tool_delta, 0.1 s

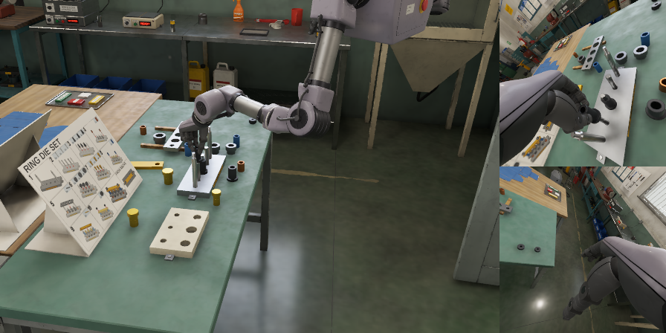R 318 493 2067, 0 100 0, -78 0 63, 96, tips 15 -12 123, 26 105 124, 5 106 125, -16 106 122, -40 102 103. L -162 726 1435, -2 100 0, 58 1 -81, 13, tips 15 -32 124, 22 -61 125, 5 -58 125, -12 -43 56, -28 -40 51. Base. Camera 869, 1 48 88, 100 -2 0

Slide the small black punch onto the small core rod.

R500500500 L500500508500499500487t503474490i499513495m500515492r500500500l500500500 B500500500
